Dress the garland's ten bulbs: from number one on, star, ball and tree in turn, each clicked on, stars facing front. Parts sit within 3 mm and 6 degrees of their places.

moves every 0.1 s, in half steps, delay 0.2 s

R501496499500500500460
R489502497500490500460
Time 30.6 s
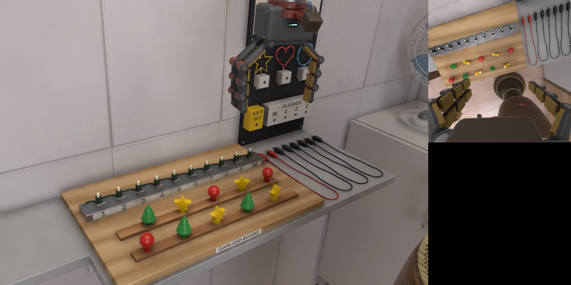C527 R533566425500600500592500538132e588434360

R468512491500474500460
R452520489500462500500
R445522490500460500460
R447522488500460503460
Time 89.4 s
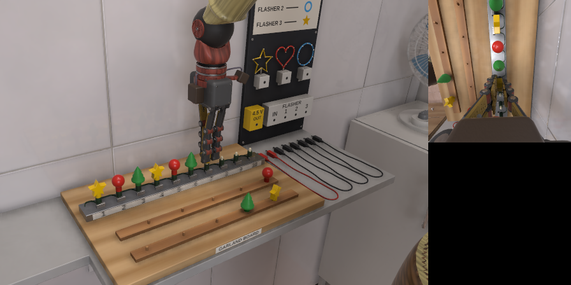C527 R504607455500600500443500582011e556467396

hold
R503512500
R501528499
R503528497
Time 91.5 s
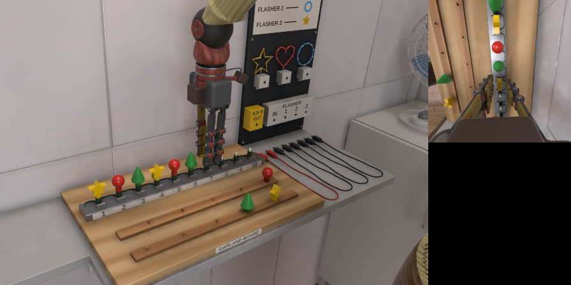C527 R503607455500600500443500582030e555467396

R504458499500500500510
R509426498
R539426495
R576464486
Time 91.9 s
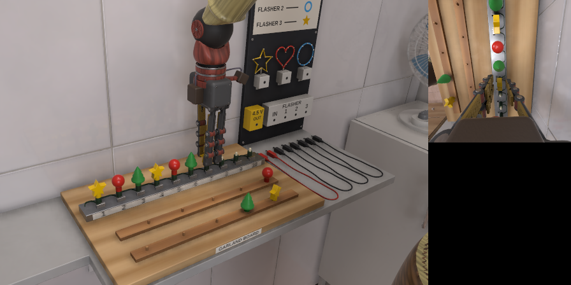C527 R504606454500600500443500582030e556466395

R596492487
R597504489
R597512489
R594514486
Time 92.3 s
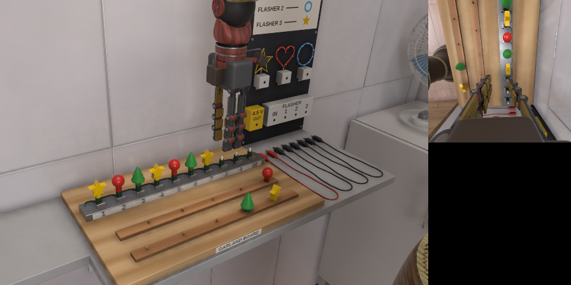C527 R515596453499600501443499582040e565458391

R583514488
R566514490
R539514495
R516514497
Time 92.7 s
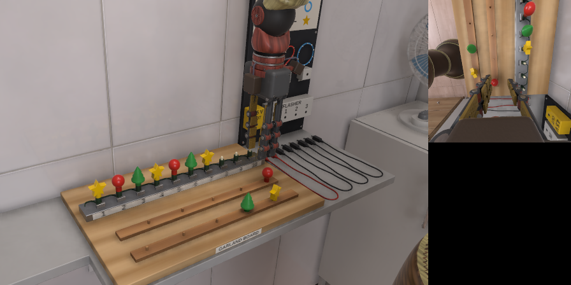C527 R534599451499600500443499582040e574454390

R503510497
R501502499500500500500
hold
hold
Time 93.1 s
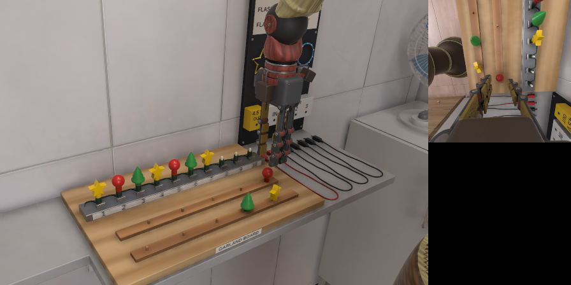C527 R538603450500600500443500582040e575455391

R503530500
R503560500
R503566497
R500540500
